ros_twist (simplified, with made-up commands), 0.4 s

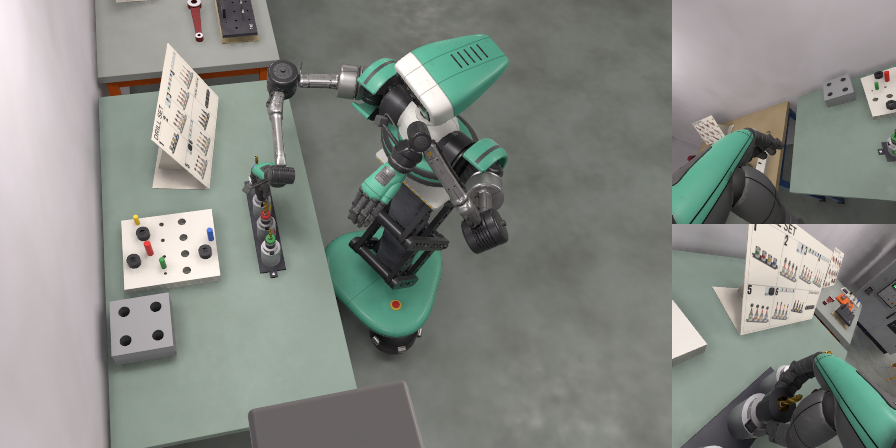R 453 -265 145, 0 0 -100, -20 -98 0, 34, tips 15 22 124, 24 71 126, 6 71 125, -11 43 56, -22 42 51. L 436 153 539, 0 0 -100, -100 0 0, 96, tips 15 12 123, 21 -106 124, 4 -106 125, -13 -107 122, -28 -104 102. Base. Camera 1145 668 1834, -40 -34 -85, -74 67 8

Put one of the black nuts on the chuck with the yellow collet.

right_twist: {linear: {x: 0.000, y: 0.000, z: 0.000}, angular: {x: -0.01, y: -0.01, z: -2.06}}
right_gripper: {position: 0.019}
right_thumb: {thumb_x: 0.000, thumb_y: 0.000, thumb_z: 0.000}
right_index: {index_x: 0.000, index_y: 0.000, index_z: 0.000}
right_middle: {middle_x: 0.000, middle_y: 0.000, middle_z: 0.000}
right_ring: {ring_x: 0.000, ring_y: 0.000, ring_z: 0.000}
right_little: {little_x: 0.000, little_y: 0.000, little_z: 0.000}
left_twist: {linear: {x: 0.000, y: 0.000, z: 0.000}, angular: {x: 0.00, y: 0.00, z: 0.00}}
left_gripper: {position: 0.096}
left_thumb: {thumb_x: 0.000, thumb_y: 0.000, thumb_z: 0.000}
left_index: {index_x: 0.000, index_y: 0.000, index_z: 0.000}
left_middle: {middle_x: 0.000, middle_y: 0.000, middle_z: 0.000}
left_ring: {ring_x: 0.000, ring_y: 0.000, ring_z: 0.000}
left_little: {little_x: 0.000, little_y: 0.000, little_z: 0.000}
cmd_vel: {linear: {x: 0.000, y: 0.000}, angular: {z: 0.000}}
